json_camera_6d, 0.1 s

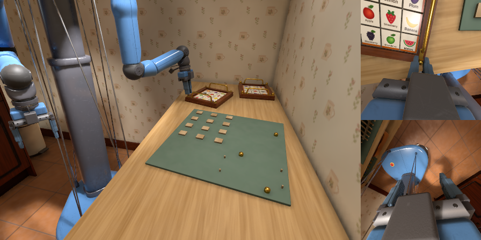R -502 67 710, 0 90 44, -77 28 -57, 94. L 48 -167 1179, 17 93 33, -56 36 -75, 14. Base. Camera 1233, 0 -90 -44
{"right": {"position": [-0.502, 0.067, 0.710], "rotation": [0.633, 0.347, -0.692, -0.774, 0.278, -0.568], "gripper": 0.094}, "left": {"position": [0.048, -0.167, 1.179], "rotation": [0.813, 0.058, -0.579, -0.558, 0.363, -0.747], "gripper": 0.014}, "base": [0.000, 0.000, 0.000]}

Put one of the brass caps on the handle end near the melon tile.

{"right": {"position": [-0.502, 0.067, 0.710], "rotation": [0.633, 0.347, -0.692, -0.774, 0.278, -0.568], "gripper": 0.094}, "left": {"position": [0.047, -0.163, 1.181], "rotation": [0.813, 0.058, -0.579, -0.558, 0.363, -0.746], "gripper": 0.000}, "base": [0.000, 0.000, 0.000]}
